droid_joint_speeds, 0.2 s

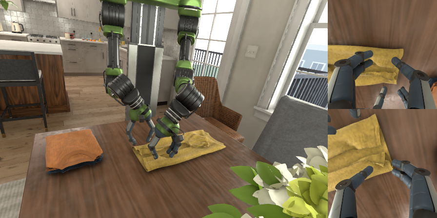R joints -4 13 99 42 -95 100, 575 -104 62, 19 6 -98, 1 -100 -5, 42, tips 0 -30 146, 12 29 147, -12 29 146. L joints -18 40 59 35 -79 119, 680 -35 66, -1 0 -100, 20 -98 0, 41, tips 0 30 146, 12 -29 146, -12 -29 147. Torso joints 553. Base. Camera 1158 -210 465, -87 28 -39, 26 96 12

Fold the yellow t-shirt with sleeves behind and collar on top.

[-0.06, 0.02, -0.05, -0.07, 0.04, 0.19, 0.67, 0.000, 0.000, 0.000, 0.000, 0.000, 0.000, 0.000, 0.000, 0.000, -0.04, 0.13, -0.27, 0.01, 0.10, 0.16, 0.67, 0.000, 0.000, 0.000, 0.000, 0.000, 0.000, 0.000, 0.000, 0.000, 0.000, 0.000, 0.000, 0.00]
